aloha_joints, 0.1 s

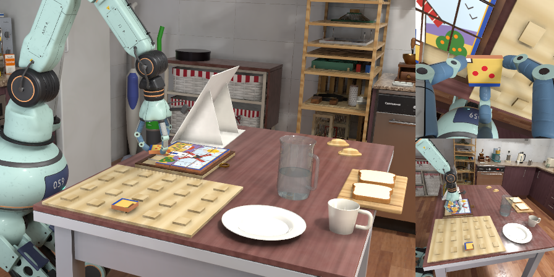R joints 2 7 125 9 35 98, 364 9 85, 6 8 -100, -28 -96 -9, 51, tips 0 -35 146, 30 17 146, -27 16 145. Torso joints 176. Base. Camera 852 -1445 527, -22 94 -26, 97 23 4
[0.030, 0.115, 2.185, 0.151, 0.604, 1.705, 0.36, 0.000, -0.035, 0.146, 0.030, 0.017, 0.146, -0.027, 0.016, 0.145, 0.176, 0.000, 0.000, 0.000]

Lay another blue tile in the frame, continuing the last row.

[-0.106, 0.095, 2.260, 0.198, 0.517, 2.020, 0.26, 0.000, -0.028, 0.145, 0.023, 0.010, 0.144, -0.023, 0.014, 0.144, 0.176, 0.000, 0.000, 0.000]
